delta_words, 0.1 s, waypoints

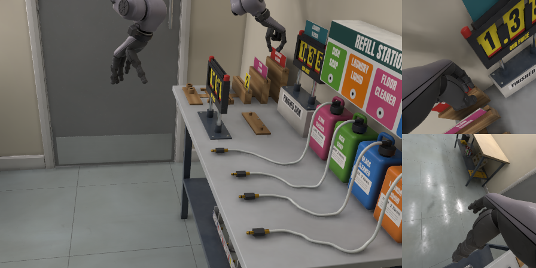R -194 428 1201, 16 97 -18, -84 23 49, 96, tips 15 -12 123, 26 105 124, 5 106 125, -16 106 122, -40 102 103. L 343 434 1721, 5 100 0, -99 5 -15, 17, tips 15 -31 124, 22 -63 126, 5 -63 125, -11 -40 66, -27 -38 60. Base. Camera 1453, 3 45 89, 100 -6 0

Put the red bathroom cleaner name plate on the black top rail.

R right 0 ccw 1 L right 40 down 10 away 70 tipright 1 close 1t500500500i500500500m500500500r500500500l500500499 B500500500
